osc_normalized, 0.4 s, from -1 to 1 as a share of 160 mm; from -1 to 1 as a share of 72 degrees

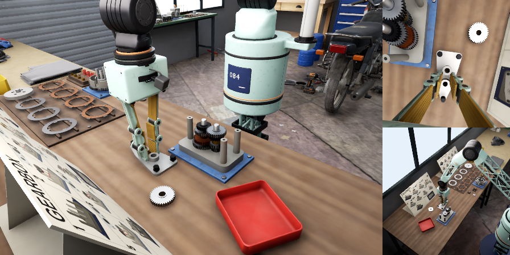R 761 148 852, 0 0 -100, 100 0 0, 23. Base. Camera 1080 636 1245, -61 -61 -50, -69 72 -3

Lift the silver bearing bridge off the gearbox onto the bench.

[0.000, 0.000, 0.000, 0.000, 0.000, 0.000, 0.57, 0.000, 0.000, 0.000]
